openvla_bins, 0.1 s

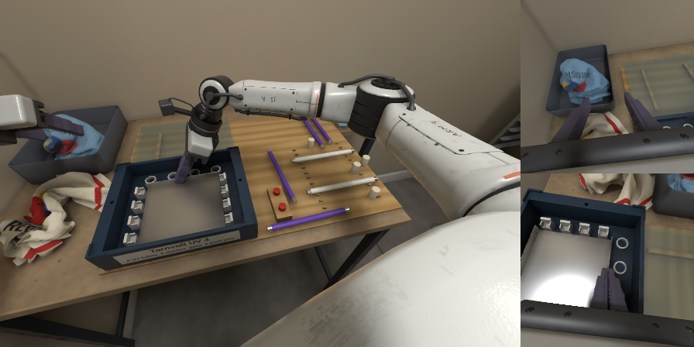R -216 11 561, -51 68 53, -23 -70 67, 1. L -469 -96 482, -16 -2 99, 97 -17 16, 70. Base. Head -28 47. Camera 1271, 0 -68 -73

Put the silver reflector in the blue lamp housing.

128 128 128 128 128 128 0 128 128 128 128 128 128 139 128 128 128 128 128
